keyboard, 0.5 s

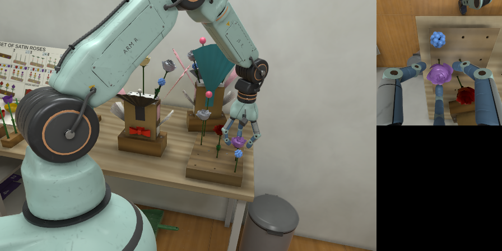R 207 483 812, 0 100 0, -75 0 66, 60, tips 0 -38 146, 33 19 147, -33 19 146. Base. Camera 570, 3 47 88, 100 -7 0

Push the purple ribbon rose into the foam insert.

> f1 x21 thumb 0 12 0 index -10 -6 0 middle 10 -6 0
